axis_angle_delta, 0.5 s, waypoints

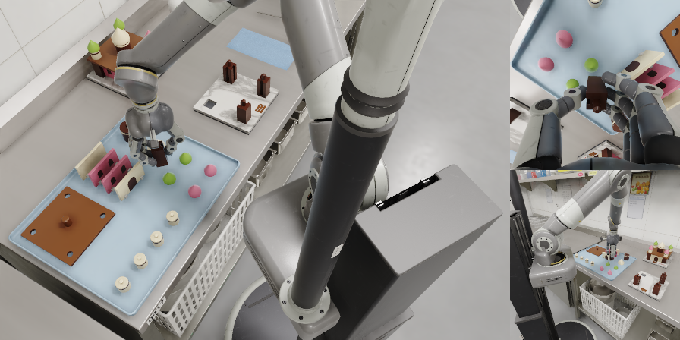R 494 238 107, 0 1 -100, 29 96 1, 27, tips 0 -24 176, 30 20 177, 0 26 179, -30 20 177. Base. Camera -227 360 1031, 49 -28 -83, -49 -87 1

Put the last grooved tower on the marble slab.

position: 11.6 -15.8 -0.2; rotation: -0.02 0.00 -1.00 29.4; gripper: 1.2; thumb: 0.0 0.5 -0.1; index: 0.0 0.0 0.0; middle: 0.0 -0.9 -0.3; ring: 0.0 0.0 0.0
base: 0.0 0.0 0.0
